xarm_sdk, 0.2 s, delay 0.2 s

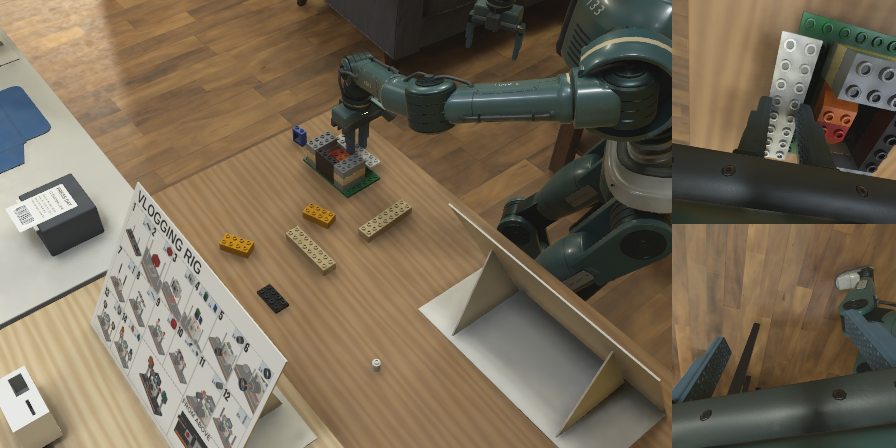R 308 -357 83, 0 -1 -100, -99 16 0, 110. L 541 57 46, 0 0 -100, 54 84 1, 25. Base. Camera 205 1267 1144, 21 -65 -73, -95 -30 0
right.set_servo_cartesian([308.5, -357.1, 83.3, 180.0, -0.4, -99.5])
right.set_gripper_position(850)
left.set_servo_cartesian([540.9, 56.7, 45.9, 179.7, 0.0, 147.1])
left.set_gripper_position(190)
base.move(0.0, 0.0, 0.0)

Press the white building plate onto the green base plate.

right.set_servo_cartesian([308.4, -357.2, 83.2, 180.0, -0.3, -99.5])
left.set_servo_cartesian([542.1, 59.8, 40.1, 180.0, -0.3, 146.5])
left.set_gripper_position(112)
base.move(0.2, -0.1, 0.0)
